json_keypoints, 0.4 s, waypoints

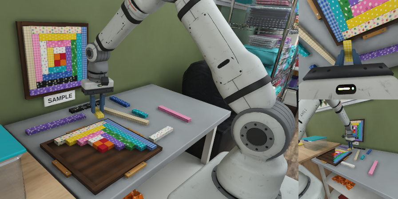R 629 52 55, 1 -1 -100, 23 97 0, 24. Base. Camera -43 513 434, 61 -70 -37, -72 -69 9
{"arm": {"points": [628.3, 53.0, 175.3, 623.9, 30.9, 55.4, 634.2, 73.6, 55.3]}, "base": [0.0, 0.0, 0.000]}

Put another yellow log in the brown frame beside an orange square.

{"arm": {"points": [507.4, 153.0, 188.1, 507.0, 133.1, 68.2, 508.3, 172.1, 68.1]}}
